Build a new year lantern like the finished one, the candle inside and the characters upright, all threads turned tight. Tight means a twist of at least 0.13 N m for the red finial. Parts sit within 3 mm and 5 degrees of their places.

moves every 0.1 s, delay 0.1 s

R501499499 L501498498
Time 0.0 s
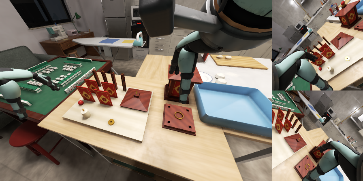C543 R522531290500600500513500599081t513490603i518589604m503590605e593497257 L434544291500600500487500401081t513510603i518411604m503410605e369533242 E508527

R501495498e500495497 L501494498
R501486496501500500500e500483489 L500486497501500500500e500486496
R501477495e499473485 L500478495e500477492
R500473495e498471485 L501474495e500470491
R501475498e498473488 L501475498e501469492
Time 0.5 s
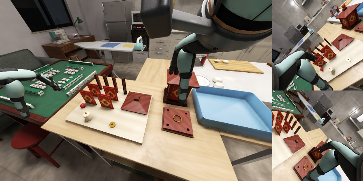C541 R523531293500600501513499599081t513490603i518589604m503590605e593497257 L434544294500600501487501401081t513510603i518411604m503410605e369534244 E508527

R501481502e499476491 L501479501e501471492
R501488503e499480495 L501486503e500474492
R502496503e500490498 L501496502e500486496
L501500500500500500500
R501500500499500500500
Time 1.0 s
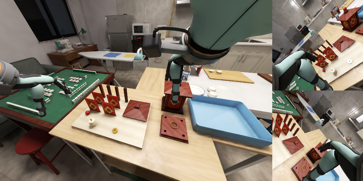C538 R524537301500600500513500599081t513490603i518589604m503590605e594497259 L435550303500600500486500401081t513510603i518411604m503410605e370533248 E508527

hold
R501498498
B500500499
B500500492
B500500478
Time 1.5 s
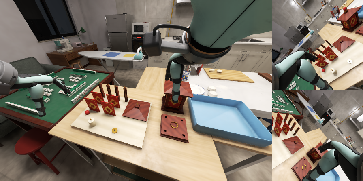C538 R524536300500600500513500599081t513490603i518589604m503590605e593497259 L435549302500600500486500401081t513510603i518411604m503410605e370533247 E508527

B500500462
B500500448
B500500439
B500500434
B500500433
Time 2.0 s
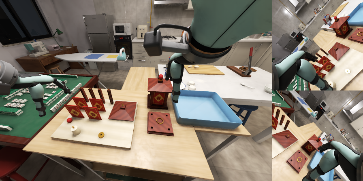C538 R524536301500600500514500599081t513490603i518589604m503590605e592497261 L435549302500600500486500401081t513510603i518411604m503410605e369532244 E508527

B500500435
B500500441
B500500451
B500500465
B500500480
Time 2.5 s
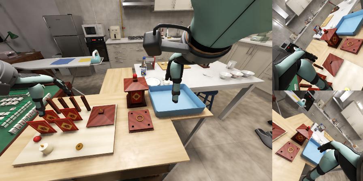C538 R524536300500600500513500599081t513490603i518589604m503590605e593497260 L435549302500600500486500401081t513510603i518411604m503410605e369532245 E508527

hold
hold
hold
hold
hold
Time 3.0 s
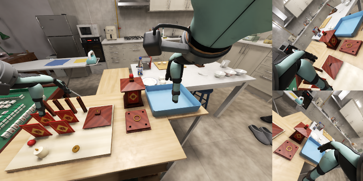C538 R524536300500600500513500599081t513490603i518589604m503590605e594497259 L435549302500600500486500401081t513510603i518411604m503410605e370533247 E508527

E501501
E517507
E545520
E574532
E588539
E580535
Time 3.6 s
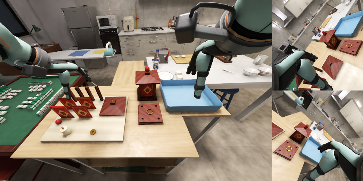C543 R539535295500600500533500594081t513490603i518589604m503590605e598495240 L452547315500600500467500406081t513510603i518411604m503410605e377531274 E519532

E552524
hold
hold
hold
hold
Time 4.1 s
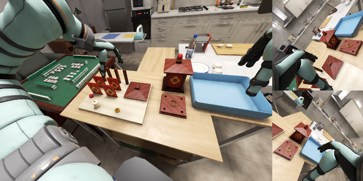C547 R553533286500600500554500584081t513490603i518589604m503590605e599493219 L474546324500600500446500416081t513510603i518411604m503410605e391529302 E533538

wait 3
Li499500500m500506500
Li498500500m500528495
Li496500500m501547477
Li496500500m501545463
Lm502526466
Lm502509479
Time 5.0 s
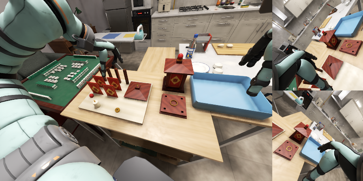C547 R553533286500600500554500584081t513490603i518589604m503590605e599493218 L474546324500600500446500416065t513510603i514411604m504455586e391529302 E533538

hold
Lm500501495
R501499498
R504499496500501500500
R508499492500502500500 Lm500500499
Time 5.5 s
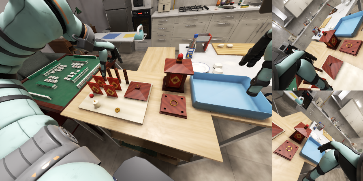C547 R553533286500600500554500584081t513490603i518589604m503590605e599493218 L474546324500600500446500416060t513511603i513412604m505464564e392529302 E533538

R514499487500503500500
R521499483500504500500
R529500478500506500500
R535501473500508500500
R538502469500509500500
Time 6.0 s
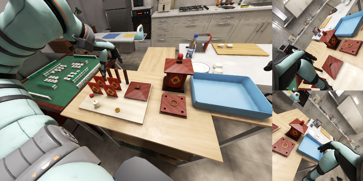C547 R563533278500600500560500580081t513490603i518589604m503590605e604495209 L474546324500600500446500416060t513511603i513412604m505464563e392529302 E533538

R539503468500509500500
R540504468500509500500
R541505469500509499500
R540507469499509499500
R539508469499509499500
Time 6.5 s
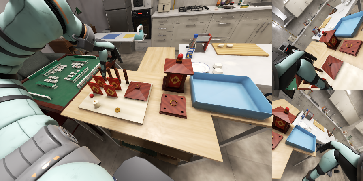C547 R585536262499600501572500569081t513490603i518589604m503590605e612505186 L474545324500600500446500416060t513511603i513412604m505464563e391529302 E533538

R537509471500509500500
R534509474500508500500
R528507478499507499500
R520505483499505499500
R510502491
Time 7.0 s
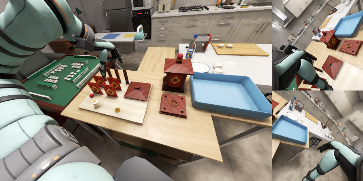C547 R604541247499600500582500557081t513490603i518589604m503590605e612517167 L474545325500600500446500416060t513511603i513412604m505464563e391529302 E533538

R503500497
hold
hold
hold
R499498499
R499497499
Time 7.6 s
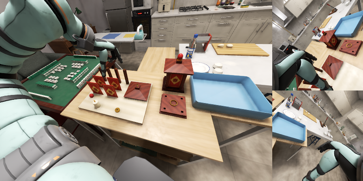C547 R607542245500600500583500556081t513490603i518589604m503590605e612519164 L474546325500600500446500416060t513511603i513412604m505464563e391529302 E533538

R499496498
hold
hold
R499499499
L498500500
L496503503499501499500
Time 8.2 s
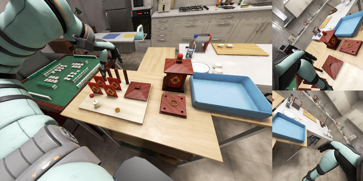C547 R607542245500600500583500556081t513490603i518589604m503590605e612519164 L474545325500600500446500416060t513511603i513412604m505464563e391529302 E533538

L491508507498501497500e492518498
L483513513497501496500e487529495
L473518517497499496500e481535487
L462522518498497496500e477537476
L451524518500493497500e476536466
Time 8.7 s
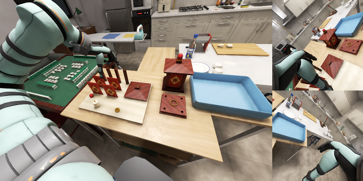C547 R607542245500600500583500556081t513490603i518589604m503590605e612519164 L466552330506600496445500416060t513511603i513412604m505464563e386541299 E533538

Re500499501 L441523515501490500500e476530457
Re500500500 L435521509501488503500e478521451
L435517503502488505500e483512451
L442512498502489506500e487505455
L455507495501491506500e492499466
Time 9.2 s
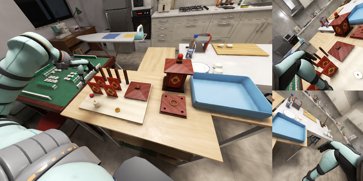C547 R607542245500600500583500556081t513490603i518589604m503590605e612519164 L435565338507600498461501408060t513511603i513412604m505464563e373557275 E533538

L473502496501494505500e496498481
L490499498e498498492
hold
hold
hold
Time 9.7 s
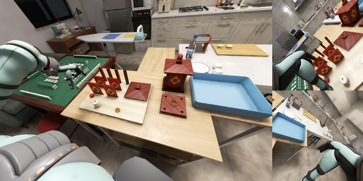C547 R607542245500600500583500556081t513490603i518589604m503590605e612519165 L421567337500600500470500405060t513511603i513412604m505464563e371557265 E533538

hold
hold
hold
L500497498
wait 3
L500504499500503500500t500495501i500505501
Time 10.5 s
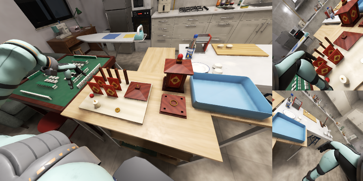C547 R607542245500600500583500556081t513490603i518589604m503590605e612519165 L421567337500600500470500405060t513511603i513412604m505464563e371557265 E533538

L500511499500507500500t500490501i500511501
L500521499500510500500t500492501i500511501
L499529499500513500500t500494500i500502499
L499535499500515500500t500495500i500501499
L499538499500517500500t500495500i500502500e509535496
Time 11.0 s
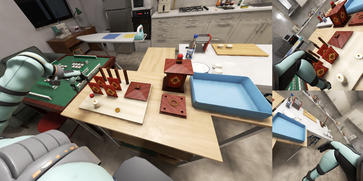C547 R607542245500600500583500556081t513490603i518589604m503590605e612519165 L421578337500600500454500411046t513501604i513422606m505464563e372565263 E533538

L500539499501517500500t500483500i500517500m500500498e511535496
L501537499501516500500t500496500i500504500m500500499e512533496
L500530499500514500500t500501500i500498500
L500524499500511500500m500500501
L500517499500506500500
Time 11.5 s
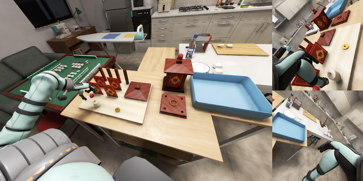C547 R607542245500600500583500556081t513490603i518589604m503590605e612519164 L421598337500600500430500429036t513494605i513427606m505464562e377583260 E533538

L500509499500503501500t500502500
L499503499
L499500499500500500500
hold
L500498499
hold
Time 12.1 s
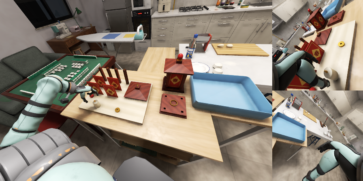C547 R607542245500600500583500556081t513490603i518589604m503590605e612519165 L421603337500600500426500432040t513497605i513425606m505463562e379586260 E533538

hold
L500507499t500498500i500501500
L500516499t500496500i500503500
L500521499t500496500e510518495
L500522500t500496500i500503500
L500518500t500497500i500503500
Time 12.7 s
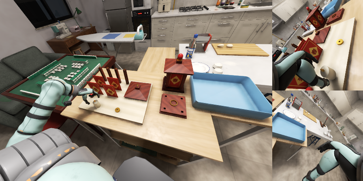C547 R607542245500600500583500556081t513490603i518589604m503590605e612519165 L421609337500600500427500432037t513494605i513427606m505463562e381591258 E533538

L500512499t500497500i500503500
L500505498t500497500i500504500
Lt500497500
Lt500496500i500504500
Lt500496500i500505500
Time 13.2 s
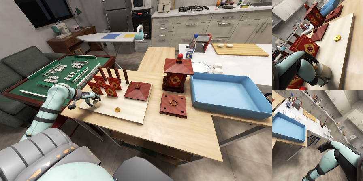C547 R607542245500600500583500556081t513490603i518589604m503590605e612519165 L421615337500600500427500432030t513490605i513432606m505463562e384595257 E533538

Lt500496500
Lt500496500i500505500
Lt500496500i500506500
Lt500496500i500506500
Lt500496500i500506500
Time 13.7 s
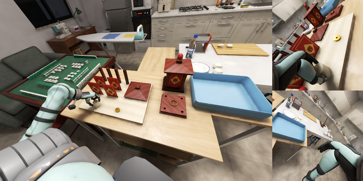C547 R607542245500600500583500556081t513490603i518589604m503590605e612519165 L421615337500600500427500432021t513485605i513438606m505463562e384595257 E533538

Lt500496499i500505499
Lt501489498i501511497m500500498
Lt501483496i502517495m500500497
Lt501481496i502517495
Lt501481495i502518494m500500497
Lm500500497
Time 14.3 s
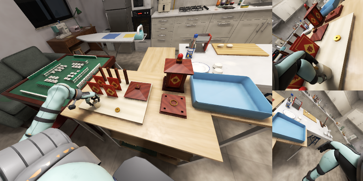C547 R607542245500600500583500556081t513490603i518589604m503590605e612519165 L421615337500600500427500432018t513483604i513441605m505463560e384595257 E533538

hold
L500498499m500500497
L504493499
L509487499500501500500
L521486499500503500500i503518495m500500498
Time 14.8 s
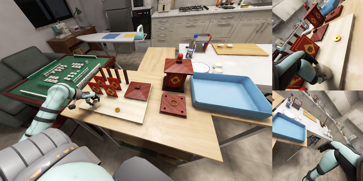C547 R607542245500600500583500556081t513490603i518589604m503590605e612519165 L422614337500600500427500432018t513483604i513442605m505463556e383594257 E533538

L533488499500504500500e500498517
L541490498500505500500e503500522
L547491498500506499500m500499498e504499527
L549492498501506499500e506498532
L550493497500506499500e508497535
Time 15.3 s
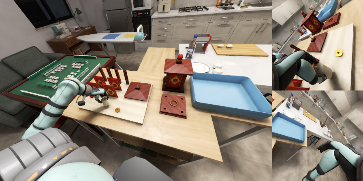C547 R607542245500600500583500556081t513490603i518589604m503590605e612519165 L441609336499600500421499438018t513483604i514441605m505463554e383592268 E533538

L550493497500506499500e511497538
L550494498500506499500e515497540
L550495498500506499500e520498541
L550494498500506499500e524498542
L550495498500506499500e529500541
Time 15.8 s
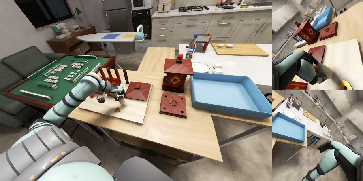C547 R607542245500600500583500556081t513490603i518589604m503590605e612519164 L469607335499600500415499448018t512483604i514441605m505462553e390590289 E533538

L550495498500506499500e534502539
L550495498501506499500e539503535
L550495497500506499500e543505532
L551495497500507499500e547506528
L551496498500507499500t503482496e549507524
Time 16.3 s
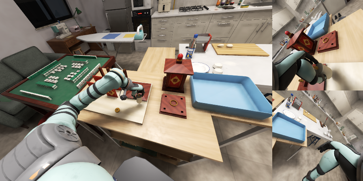C547 R607542245500600500583500556081t513490603i518589604m503590605e612519164 L496605334499600500410499457018t512483604i514441605m505462553e410590310 E533538

L550497498500506499500e550506520
L550497497500506499500e550506516
L551497497501506499500e551504511
L551498497501506499500e550503507
L549500497500506499500e548502504
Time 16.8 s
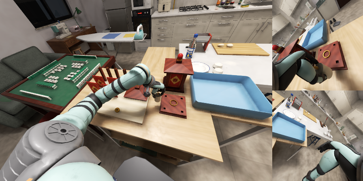C547 R606542245500600500583500556081t513490603i518589604m503590605e612519164 L524604333499600500405499468018t514483604i514442605m505462553e436592320 E533538

L545502498500506499500e544502500
L536505498500505499500
L525509498501503499500
L513509499501502499500
L503507499
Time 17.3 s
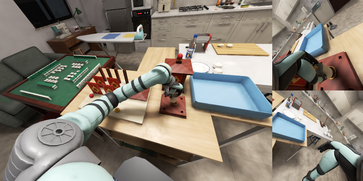C547 R606542245500600500583500556081t513490603i518589604m503590605e611519164 L546607332499600500403499477018t514483604i514442605m505462553e457593321 E533538

hold
L499500500
hold
hold
hold
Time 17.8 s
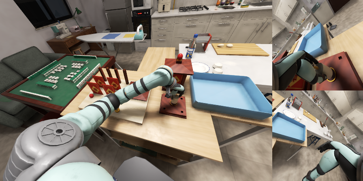C547 R606542245500600500583500556081t513490603i518589604m503590605e611519164 L547609332500600501402500478018t514483604i514442605m505462553e457594320 E533538

hold
hold
L497498500
hold
hold
L499499499
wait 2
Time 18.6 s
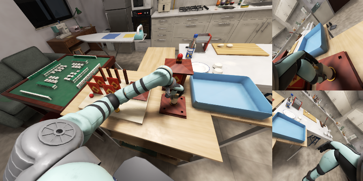C547 R606542245500600500583500556081t513490603i518589604m503590605e611519164 L547610332500600501402500478018t514483604i514442605m505462553e457594320 E533538

L499500499
L499503499501500499500
L499504500
L499504500501500499500
L499503499
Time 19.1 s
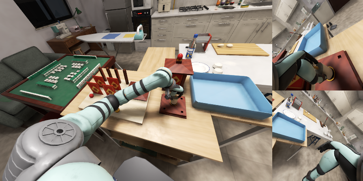C547 R606542245500600500583500556081t513490603i518589604m503590605e611519164 L547611332501600502402501478018t514483604i514442605m505462553e456595319 E533538

L499503499
L499503499
L499503500
L499503500
L499503499
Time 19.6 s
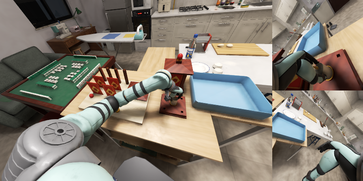C547 R606542245500600500583500556081t513490603i518589604m503590605e611519164 L547614332501600502402502478018t514483604i514442605m505462553e456597318 E533538

hold
hold
Lt501485497i501514496
L499499500500499499500t500494499i500506499
Lt500501500i500499500
L498497500500501500500t500501500
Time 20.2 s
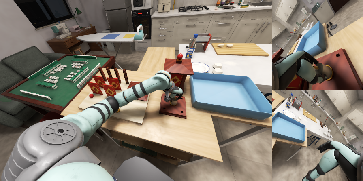C547 R606542245500600500583500556081t513490603i518589604m503590605e611519164 L547615332502600502403502477019t514483604i514441605m505462553e456598317 E533538

L498492500t500502500i500498500
L496487501500501500500t500502500i500498500
L489482507500503500500t500505500i500494500m500500501
L480479513500504500500t500507500i500491500m500501505
L471479519500505500500e481489509
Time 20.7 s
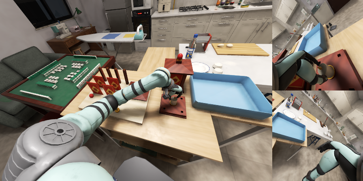C547 R606542245500600500583500556081t513490603i518589604m503590605e611519164 L545610334502600502402502480024t513486605i514437606m505462553e454595320 E533538

L465480524500507500500t499503500i499496500m500500505e477488508
L462480526499508500500m500500505e475486508
L461481526499507501500m500500505e475484507
L462482526500507501500e477485506
L461482527500507501500e479485504
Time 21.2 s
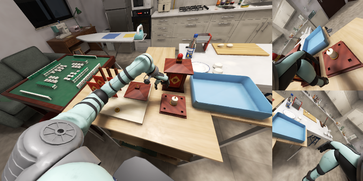C547 R606542245500600500583500556081t513490603i518589604m503590605e612519164 L526600347502600501400502492032t513492605i513430606m505463560e441587324 E533538

L461483527500507500500
L461484526500507500500
L461484526500507501500
L462483527500507501500
L462484527500507501500
